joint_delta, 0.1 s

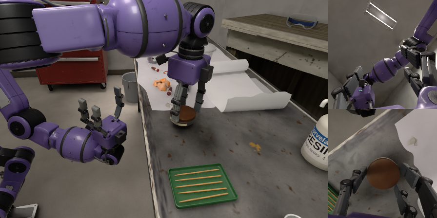R joints 138 45 -97 41 -70 90 -110, 816 -131 838, 0 0 -100, 71 71 0, 74. L joints 68 -12 6 58 160 -95 23, 588 -87 862, 0 -7 100, -69 -72 -6, 94. Torso joints 207. Camera 657 -597 1169, 17 81 -56, 98 -17 5

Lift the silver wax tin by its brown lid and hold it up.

R537562506630502511573489 L520486508465520471499500
